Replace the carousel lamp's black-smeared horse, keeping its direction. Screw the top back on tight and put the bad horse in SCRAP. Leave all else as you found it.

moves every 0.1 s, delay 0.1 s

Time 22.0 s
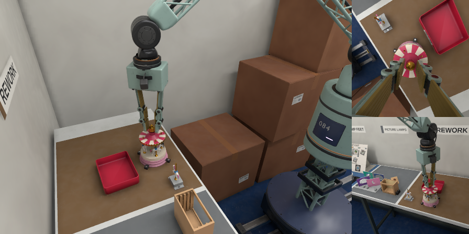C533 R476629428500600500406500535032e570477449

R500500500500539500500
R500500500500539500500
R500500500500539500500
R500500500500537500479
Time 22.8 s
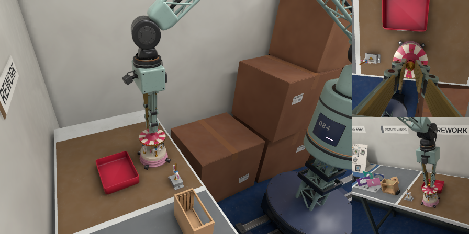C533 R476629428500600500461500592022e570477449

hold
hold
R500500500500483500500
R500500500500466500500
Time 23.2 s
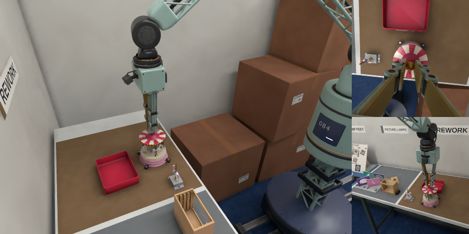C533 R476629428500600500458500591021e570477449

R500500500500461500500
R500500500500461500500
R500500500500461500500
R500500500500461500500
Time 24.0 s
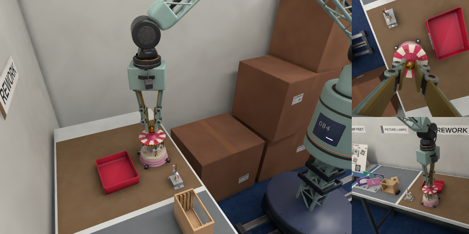C533 R476629428500600500400500493021e570477449

R501500500500461500500
R501500500500461500500
R501500500500461500500
R501500500500461500500
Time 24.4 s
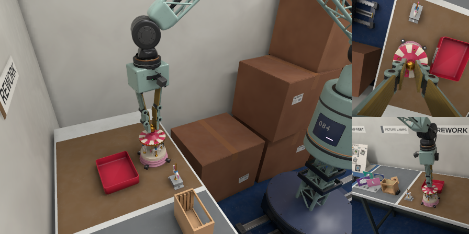C533 R476629428500600500422500438021e570477449

R501500500500461500500
R501500500500461500500
R501500500500461500500
R501500500500461500500
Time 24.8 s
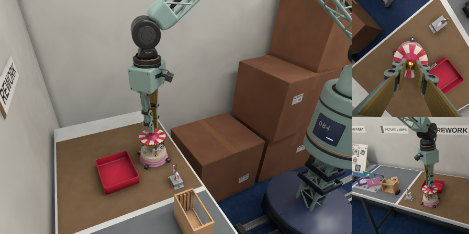C533 R476629428500600500471500404021e570476448

R501500500500461500500
R501500500500460500500
R501500500500460500500
R501500500500461500500
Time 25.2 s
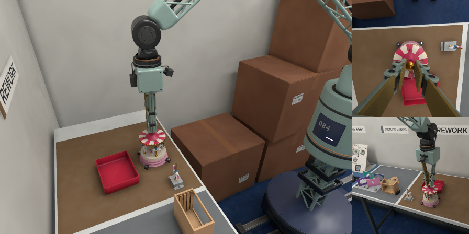C533 R476629427500600500531500405021e570476448

R501500500500461499500
R501500500500461499500
R501500500500461500500
R501500501500461500500
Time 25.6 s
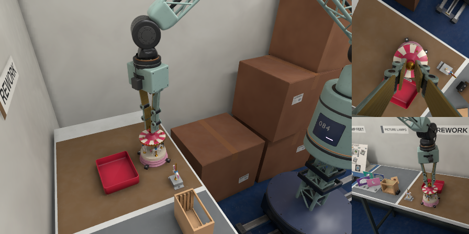C533 R476629427500600500580500439021e570476448

R501500501500461499500
R501500500500461500500
R501500500500461500500
R500500500500461499500
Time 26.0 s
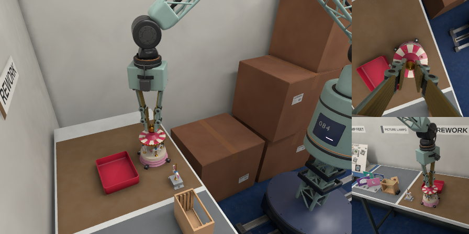C533 R476629427500600500600500495021e570476448

R500500501500461500500
R500500501500461500500
R500500500500461500500
R500500500500461500500
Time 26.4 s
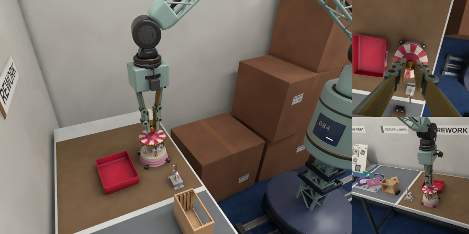C533 R476629427500600500585500553021e570476449

R500500500500461500500
R500500500500461500500
R500500500500460500500
R500500500500460500500
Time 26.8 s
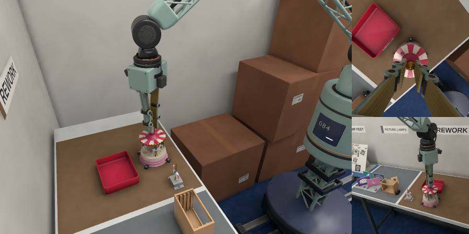C533 R476629428500600500540500592021e570476449

R500500500500464500500
R500500500500478500500
R500500500500492500510
R500500500500498500500
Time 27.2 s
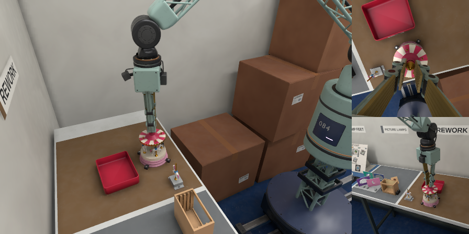C533 R476629428500600500498500600021e570476449

R500500500500499500500
hold
hold
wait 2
R500500500500517500500
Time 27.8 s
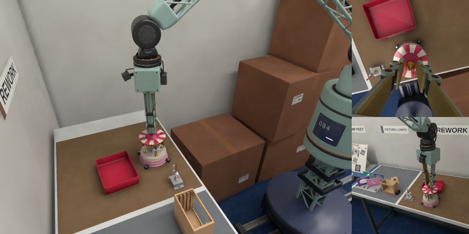C533 R476629428500600500496500600032e570476449

R500500500500534500500
R500500500500539500500
R500500500500539500500
R500500500500539500500
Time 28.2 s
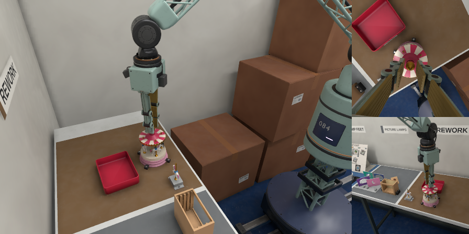C533 R476629428500600500536500593032e570476449

R500500500500539500500
R500500500500539500500
R500500500500540500500
R500500500500539500500
